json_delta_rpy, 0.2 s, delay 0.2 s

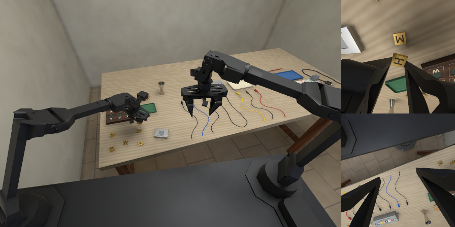R 259 -178 290, -7 1 -100, -2 100 1, 66. L 460 80 59, 20 -12 -97, 58 82 2, 24. Camera -127 -11 708, 69 -9 -72, -14 -99 0

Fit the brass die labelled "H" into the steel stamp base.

{"left": {"position": {"x": -16.8, "y": -21.9, "z": -0.3}, "rotation": {"roll": 0.8, "pitch": -0.2, "yaw": 6.6}, "grip": 0.21}}
